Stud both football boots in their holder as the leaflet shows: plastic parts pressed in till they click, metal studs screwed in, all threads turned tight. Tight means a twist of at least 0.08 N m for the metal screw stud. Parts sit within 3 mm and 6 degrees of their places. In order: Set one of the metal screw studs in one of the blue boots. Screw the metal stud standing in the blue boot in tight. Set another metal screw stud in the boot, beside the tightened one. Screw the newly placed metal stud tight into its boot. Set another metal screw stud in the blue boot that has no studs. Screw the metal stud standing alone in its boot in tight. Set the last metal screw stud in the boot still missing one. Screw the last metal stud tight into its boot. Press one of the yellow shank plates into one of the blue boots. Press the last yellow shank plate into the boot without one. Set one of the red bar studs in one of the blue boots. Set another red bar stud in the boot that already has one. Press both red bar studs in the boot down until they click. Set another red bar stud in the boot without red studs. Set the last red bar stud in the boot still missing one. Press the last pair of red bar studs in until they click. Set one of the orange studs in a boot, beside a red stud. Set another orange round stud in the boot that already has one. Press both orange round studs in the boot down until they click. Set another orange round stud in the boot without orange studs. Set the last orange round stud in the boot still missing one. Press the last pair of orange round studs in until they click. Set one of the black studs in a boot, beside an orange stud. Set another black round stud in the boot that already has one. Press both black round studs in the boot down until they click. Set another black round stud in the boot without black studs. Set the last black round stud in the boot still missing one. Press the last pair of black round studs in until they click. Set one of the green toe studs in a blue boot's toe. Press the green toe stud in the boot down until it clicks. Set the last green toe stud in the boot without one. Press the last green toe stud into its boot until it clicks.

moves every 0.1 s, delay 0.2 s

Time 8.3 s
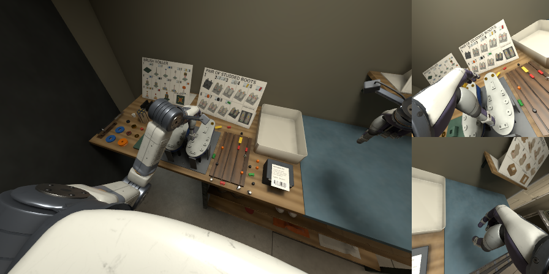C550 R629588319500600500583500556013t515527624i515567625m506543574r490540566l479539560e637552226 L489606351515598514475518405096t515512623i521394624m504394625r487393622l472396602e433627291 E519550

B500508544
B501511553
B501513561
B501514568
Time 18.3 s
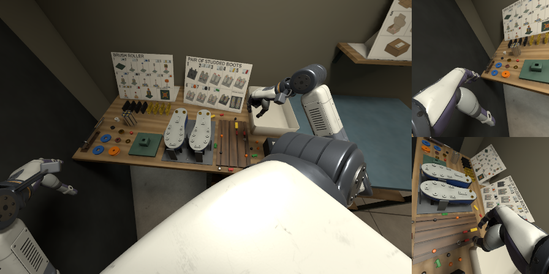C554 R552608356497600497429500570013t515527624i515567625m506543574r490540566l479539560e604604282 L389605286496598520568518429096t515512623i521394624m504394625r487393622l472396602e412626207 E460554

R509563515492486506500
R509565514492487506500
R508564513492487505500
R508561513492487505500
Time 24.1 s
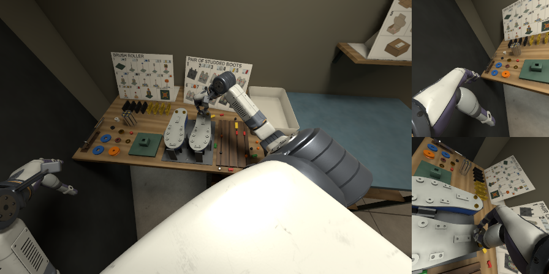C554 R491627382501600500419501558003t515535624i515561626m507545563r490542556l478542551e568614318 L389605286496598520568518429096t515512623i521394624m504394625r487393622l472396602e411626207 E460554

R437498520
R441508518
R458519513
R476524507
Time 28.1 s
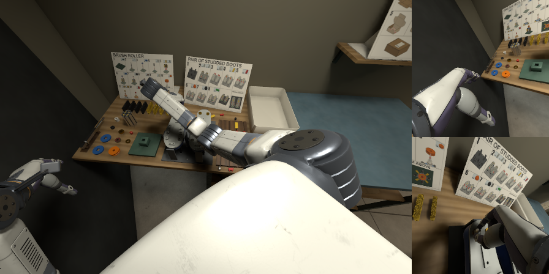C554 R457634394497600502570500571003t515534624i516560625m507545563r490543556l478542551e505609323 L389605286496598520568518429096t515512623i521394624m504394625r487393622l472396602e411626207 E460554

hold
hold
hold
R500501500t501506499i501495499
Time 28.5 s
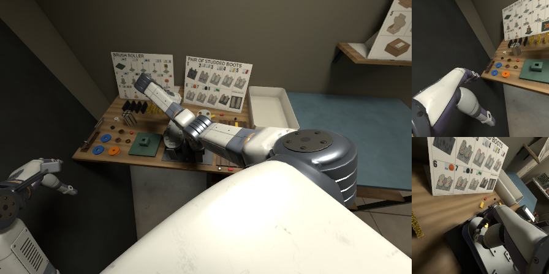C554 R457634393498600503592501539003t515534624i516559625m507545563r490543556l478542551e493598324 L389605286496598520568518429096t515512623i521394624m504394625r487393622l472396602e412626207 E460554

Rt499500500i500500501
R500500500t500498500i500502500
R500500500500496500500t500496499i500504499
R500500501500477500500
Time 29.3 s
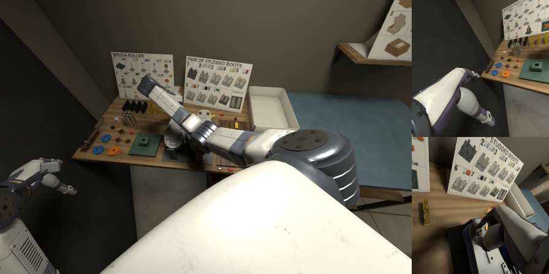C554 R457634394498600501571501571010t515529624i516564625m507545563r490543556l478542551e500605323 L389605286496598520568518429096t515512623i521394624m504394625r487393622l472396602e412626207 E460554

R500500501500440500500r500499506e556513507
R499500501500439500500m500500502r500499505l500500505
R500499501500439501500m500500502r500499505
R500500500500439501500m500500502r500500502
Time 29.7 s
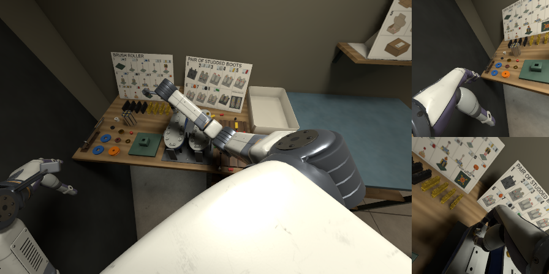C554 R457635393499600499498501600011t515528624i515565626m507543568r490541562l479539556e520614324 L389605286496598520568518429096t515512623i521394624m504394625r487393622l472396602e411626207 E460554

R500499501500439501500m500500502r500500501l500500502
R500500501500440501500m500500502r500500501
R500499501500440502500m500500502
R500499501500439502500m500500502
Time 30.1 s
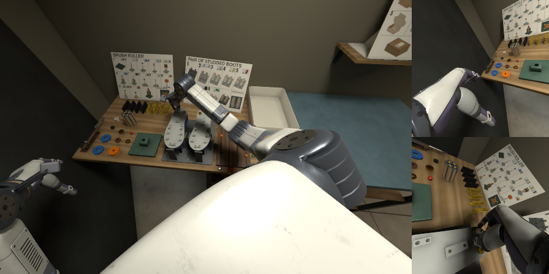C554 R457635393501600499426502567011t515528624i515565626m507543571r490541565l478539559e536611330 L389605286496598520568518429096t515512623i521394624m504394625r487393622l472396602e411626207 E460554

R500498501500439502500m499500502
R500498502500440502500
R499498501499443502500m500501502
R499498500499462501500m500501501
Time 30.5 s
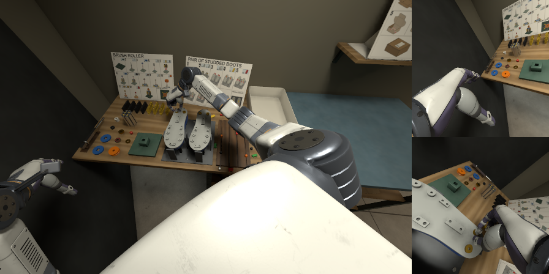C554 R457635393501600500400501493011t515528624i515565626m506543573r490540566l478539560e536601338 L389605286496598520568518429096t515512623i521394624m504394625r487393622l472396602e411626207 E460554

hold
R501500499500497500500
hold
hold
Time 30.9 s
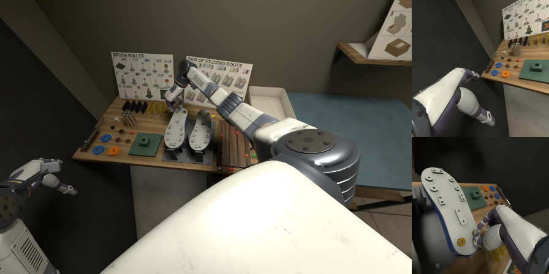C554 R457635393500600499413500451011t515528624i515565626m506544574r490540566l478539560e524590344 L389605286496598520568518429096t515512623i521394624m504394625r487393622l472396602e412626207 E461554

Rt500504501i501494500
R499500501
R500500501t500504500i501494500
Rt500506500i500494500
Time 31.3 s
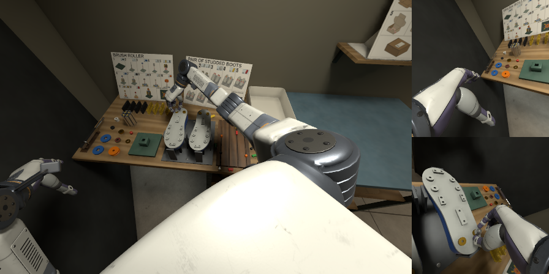C554 R457635393500600499413499451008t515530625i515562626m506544574r490540566l478539560e524590344 L389605286496598520568518429096t515512623i521394624m504394625r487393622l472396602e411626207 E460554

Rt500502499i500498499
Rt501506498i501493497m500500499r500500499l501500499
Rt501510497i502489496m500500497r500500497l501500497
Rt501513496i502488496
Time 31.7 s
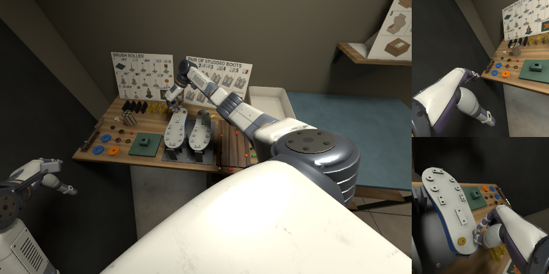C554 R457634393500600499413499451005t515532625i515560626m506544574r490540566l478539560e524590344 L389605286496598520568518429096t515512623i521394624m504394625r487393622l472396602e411626207 E460554

Rm500500497r500500497l501500497
Rm500500497r500500497l501500497
R500500501500511500500t501511497m500500497
R500500501500530499500m500500497r500500497l500500498
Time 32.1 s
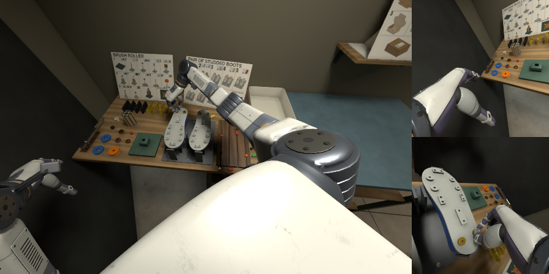C554 R457635393500600499413499451003t515533624i516559625m506544570r490540562l479539556e524590344 L389605286496598520568518429096t515512623i521394624m504394625r487393622l472396602e411626207 E460554

R501500500500547499500m500500497r500500497l500500498
R501500500501557500500
R501500500501560501500m500500497r499501497l500501498e530533477
R500500500500560501500
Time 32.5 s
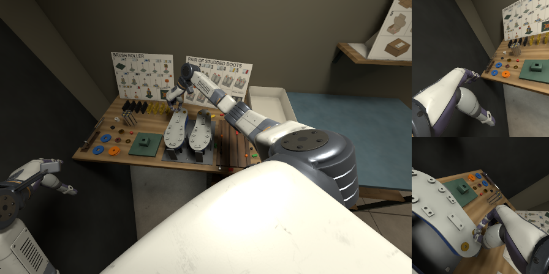C554 R458635394501600499400501492003t515533624i516559625m506544567r491540559l479539553e532597341 L389605286496598520568518429096t515512623i521394624m504394625r487393622l472396602e412626207 E460554

R499500500500560500500m500500497
R498500500500560500500
R499500500500561500500m500501498r500502499l500501499
R499500500500561500500
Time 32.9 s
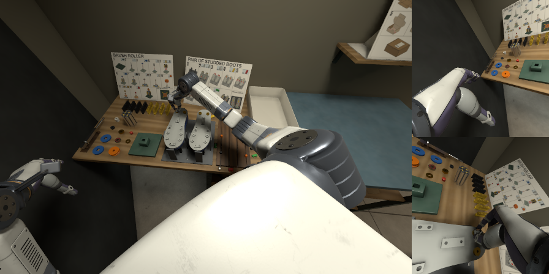C554 R458635394500600499425501567004t515533624i516558625m506544564r490541557l479540552e540608332 L389605286496598520568518429096t515512623i521394624m504394625r487393622l472396602e411626207 E460554

R499500499500561499500
R498500499500561499500
R498500499500561498500
R499500499499561498500
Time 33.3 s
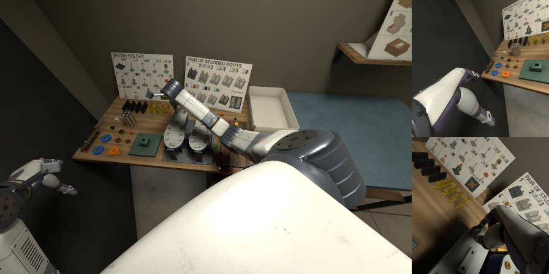C554 R458635394499600500497500600004t514533624i516558625m506545563r490543556l478541551e528613326 L389605286496598520568518429096t515512623i521394624m504394625r487393622l472396602e411626207 E460554

R499500499499560498500
R499500499499559499500
R499499499499552499500
R499499499499532498500t504512496
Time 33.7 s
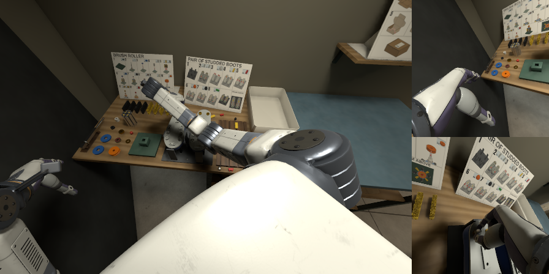C554 R458635394499600500578501563004t513533624i516558625m506545563r490543556l478541551e500604324 L389605286496598520568518429096t515512623i521394624m504394625r487393622l472396602e412626207 E460554

hold
R499499499
hold
hold
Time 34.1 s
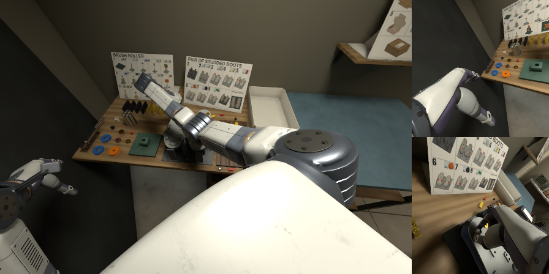C554 R458635394500600500592500539004t514533624i516558625m506545563r490543556l478541551e493596325 L389605286496598520568518429096t515512623i521394624m504394625r487393622l472396602e412626207 E460554

hold
hold
R498499499
hold
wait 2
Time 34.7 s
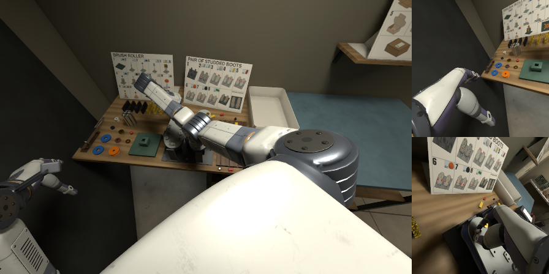C554 R458635393500600499592500539004t514533624i516558625m506545563r490543556l478541551e493596325 L389605286496598520568518429096t515512623i521394624m504394625r487393622l472396602e411626207 E460554

R500499500t502508498i501493498
R500498500t500502500i500498500
Rt500498500i500501500
R500498500500496501500t500496500i500503500
R500498500500478501500t500496499i499504499e521521498
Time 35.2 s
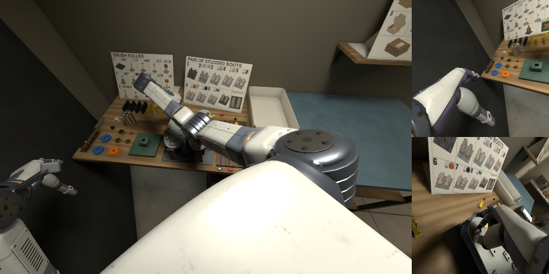C554 R457635393500600499592500539005t515532624i516559626m506545563r490543556l478541551e492596325 L389605286496598520568518429096t515512623i521394624m504394625r487393622l472396602e412626207 E460554

R500500500500457500500t500497500
R501501500501443500500t500499500i499503500m500500501
R501501500500440500500i500502500m500500502r500498503l501498503
R501500500500439500500m500498507r500498506l500498505e558524504
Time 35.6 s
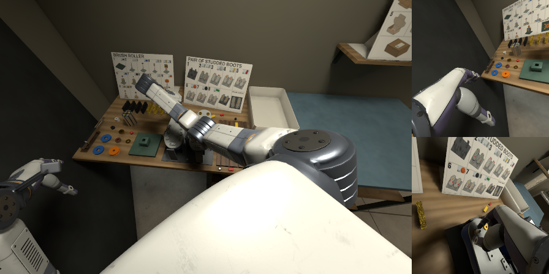C554 R457634394500600499571500570011t514528624i515564625m506545563r490543556l478541551e505607324 L389605286496598520568518429096t515512623i521394624m504394625r487393622l472396602e412626207 E460554

R500500500500440500500t501500500m500498508r500499504l500499504
R500500500500439501500m500500505r500500502l500500502
R500500500500439501500m500501504r500500502l501500502
R500500501500440501500m500500502
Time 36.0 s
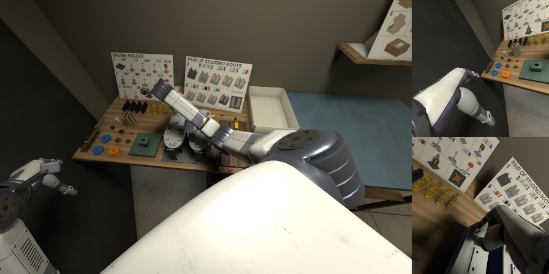C554 R457634394501600500508500600011t514528624i515566625m507543569r490541561l478539555e521613325 L389605286496598520568518429096t515512623i521394624m504394625r487393622l472396602e412626207 E460554

R500499501500440501500m500500502r500500502
R500499501499440502500m500500502r500500502l500500502
R501499502499441502500r500500502
R501499502499441501500r500500502l500500502
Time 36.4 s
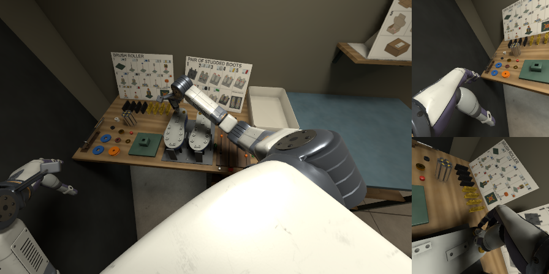C554 R457634393502600501432501573011t515528624i515566625m507544572r490541563l479539557e537611330 L389605286496598520568518429096t515512623i521394624m504394625r487393622l472396602e411626207 E460554

R500499502499440501500
R499499501499440501500
R499499501499444501500
R499498500499461501500
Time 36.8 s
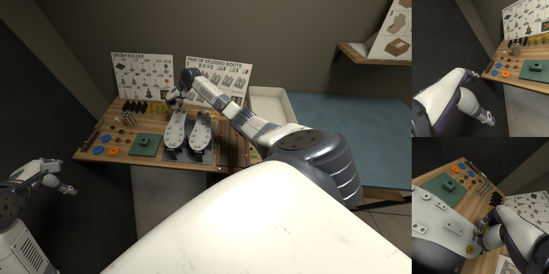C554 R457634393501600501400501502011t515528624i515565625m507544574r490541565l479539559e536600339 L389605286496598520568518429096t515512623i521394624m504394625r487393622l472396602e411626207 E460554

R500498500499482501500
hold
hold
hold
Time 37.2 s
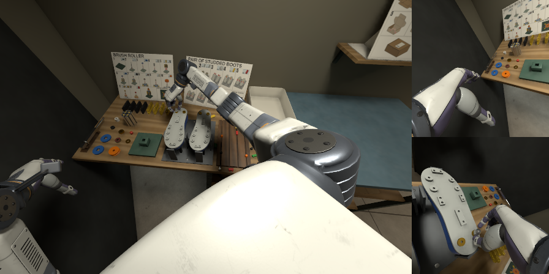C554 R457634393499600500413499450011t515528624i515566625m507544574r490541565l479539559e524589344 L389605286496598520568518429096t515512623i521394624m504394625r487393622l472396602e412626207 E460554

hold
hold
R500501501r500499501
hold
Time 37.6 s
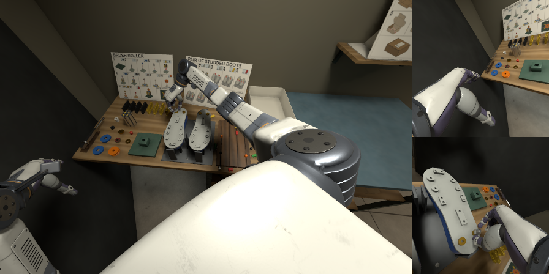C554 R457634393499600500413499450011t515528624i515565625m507544574r490541565l479539559e524589344 L389605286496598520568518429096t515512623i521394624m504394625r487393622l472396602e412626207 E460554

R500501501
hold
hold
R500500500
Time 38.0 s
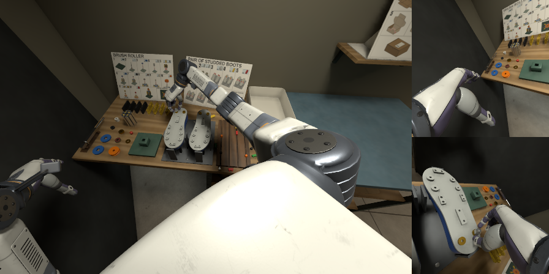C554 R457634394499600500413499450011t515528624i515565625m507544574r490540566l479539559e524589344 L389605286496598520568518429096t515512623i521394624m504394625r487393622l472396602e411626207 E460554

Rt500504500i500496500
hold
R500501500t500504500i500495500
Rt500504500i501495500
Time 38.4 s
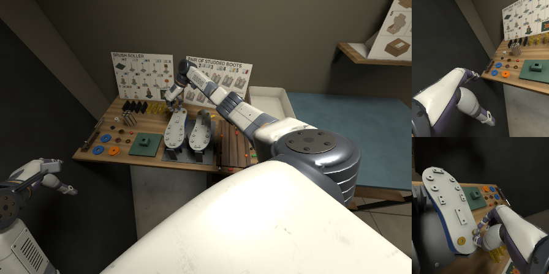C554 R457634394499600500413499450007t515531624i515563625m507544574r490540566l479539559e524589344 L389605286496598520568518429096t515512623i521394624m504394625r487393622l472396602e411626207 E460554

Ri501495500
Rt500501500i500498500
Rt500505498i500494498m500500499r500501499l500500499
Rt501509497i502490496m500500497r500500497l501500497
Rt501511497i502489496
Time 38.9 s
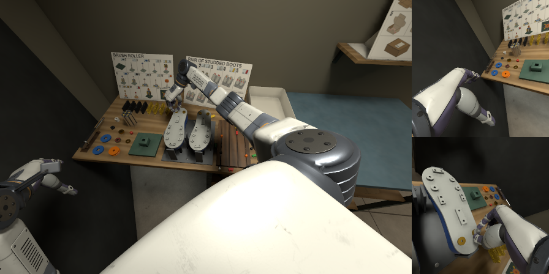C554 R457634394499600500413499450004t515533624i515560626m507544574r490540566l479539559e523589344 L389605286496598520568518429096t515512623i521394624m504394625r487393622l472396602e412626207 E460554

Rt501511497m500500497r500500497l501501497
R500501500500509500500m500500497r500500497l501500498
R500501500500529499500m500500497r500500497l500500498
R501501500500546499500m500500497r500500497l500500498
R501501499500556500500
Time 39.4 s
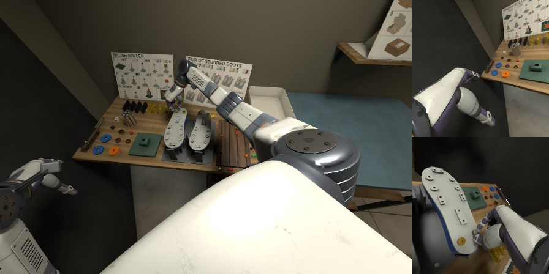C554 R457635394500600500410500457003t515533624i516559625m507544569r490540562l479540555e528593343 L389605286496598520568518429096t515512623i521394624m504394625r487393622l472396602e412626207 E460554

R501501499500559501500m500500497r500501497l500501498
R500501499500561501500e521528478
R500501500500561500500t503511497m500500497r500501498l500501498
R500501499501561500500
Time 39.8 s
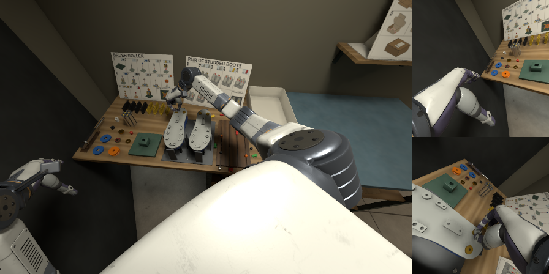C554 R457635394500600500402500519003t514534624i516559625m507544567r490540559l479540553e539602337 L389605286496598520568518429096t515512623i521394624m504394625r487393622l472396602e411626207 E460554

R500501500501561500500m500501498r499501499l500501499
R500501499500562500500
R499501500500562500500
R499501500500562499500r500501499
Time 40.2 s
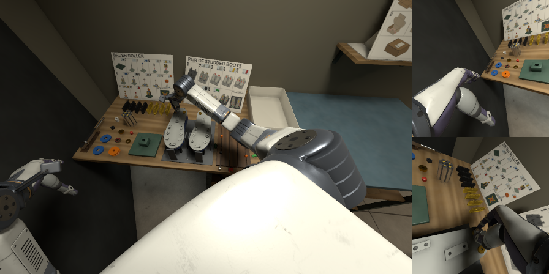C554 R457635394499600500446500584003t515534624i516559625m507545564r490541557l478541551e537611330 L389605286496598520568518429096t515512623i521394624m504394625r487393622l472396602e412626207 E460554

R499501499500561498500
R500500499500561498500
R500500500500561499500
R500500500500561499500
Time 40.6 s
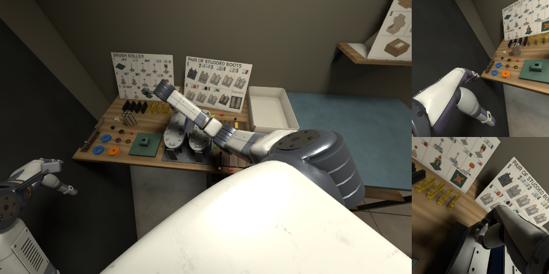C554 R457635394499600500535501594004t515534624i516559625m507545563r490542556l478542551e512610325 L389605286496598520568518429096t515512623i521394624m504394625r487393622l472396602e412626207 E460554

R500500499499554499500
R500500499499534498500
hold
hold
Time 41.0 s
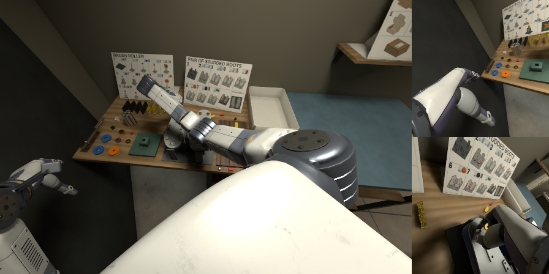C554 R458635394498600500587501550004t515533624i516559625m507545563r490542556l478542551e497600325 L389605286496598520568518429096t515512623i521394624m504394625r487393622l472396602e412626207 E460554

R500500499500500500500
hold
Rt503511497i501491498r500501499
Rt501505499i500496499
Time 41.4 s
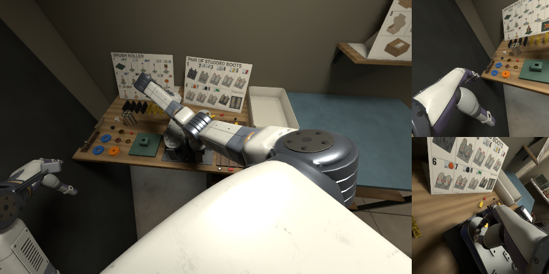C554 R457635393500600500592500539004t515533624i516559625m507545563r490542556l478542551e493596326 L389605286496598520568518429096t515512623i521394624m504394625r487393622l472396602e411626207 E460554

R500499500t500499500i500500499r500499500
Rt499497500i500502499r500499500
R500499500500499500500t500495500i500503500
R500499500500484500500
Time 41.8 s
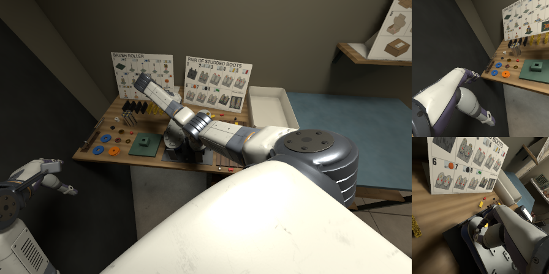C554 R457635393500600500592500539005t515533624i516560625m507545563r490543556l478542551e493596325 L389605286496598520568518429096t515512623i521394624m504394625r487393622l472396602e412626207 E460554

R500499501500462500500t500498500i500502500e535532498
R501500500500446500500m500498503r500498503l501498502
R501500500500440500500i500502500m500499504r500499506l501497503
R500500500500440500500m499499507r500499505l500498505
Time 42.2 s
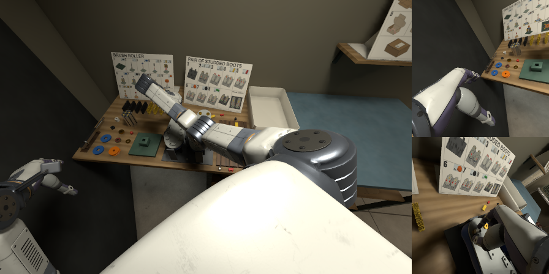C554 R458634393500600500582500558011t515529624i516563625m507545563r490542556l478542551e499602325 L389605286496598520568518429096t515512623i521394624m504394625r487393622l472396602e412626207 E460554

R499500500500440500500i499501500e557516506
R499500500500440501500r500500502l500500503
R500500500500439501500m500500502r500500502
R500500501500440501500m500500502r500500502l501500502
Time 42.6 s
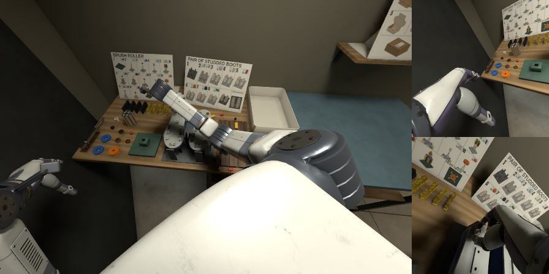C554 R457634393501600500515500599011t515528624i516565625m506543569r490540562l478539556e519612325 L389605286496598520568518429096t515512623i521394624m504394625r487393622l472396602e411626207 E460554

R500500501500440501500m500500502r500500502
R500499501499440501500m500500502r500500502l500500502
R500499501499440502500m500500502r500500502
R500498502499441502500m500500502l500500501
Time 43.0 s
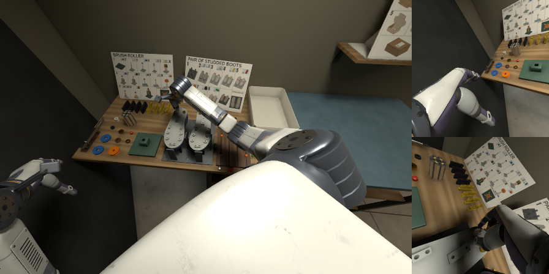C554 R457635393502600500431501572011t515528624i515566625m506543572r490540564l479539558e539609332 L389604286496598520568518429096t515512623i521394624m504394625r487393622l472396602e411626207 E460554

R499498502499441502500
R499498502499440501500m500501501
R499499501499440501500
R499498500499456501500
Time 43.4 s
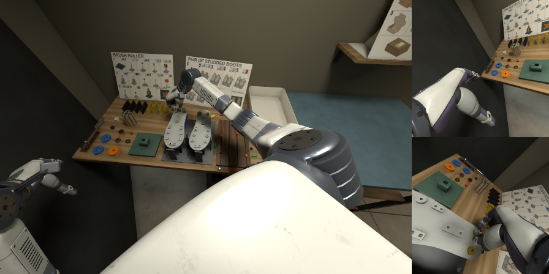C554 R457635393501600501401501510011t515528624i515566625m506543574r490540566l479539560e538601338 L389604286496598520568518429096t515512623i521394624m504394625r487393622l472396602e411626207 E460554

R499498499500478501500
hold
hold
hold
